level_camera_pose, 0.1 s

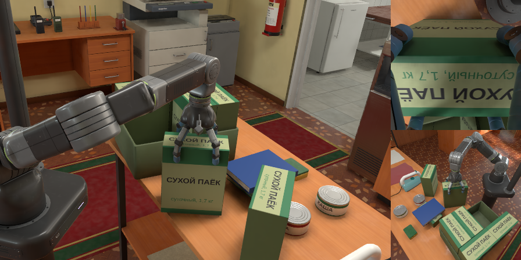R 40 585 948, 0 100 1, -70 0 71, 136, tips 0 -78 147, 75 0 147, 0 74 147, -73 0 147. Camera 796, 3 48 88, 100 -6 0
R510646487500600501430500571136t500500500i500500500m500500500r500500500

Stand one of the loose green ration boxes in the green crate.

R510646487500600500430500571113t500516501i479500501m500481501r518500501
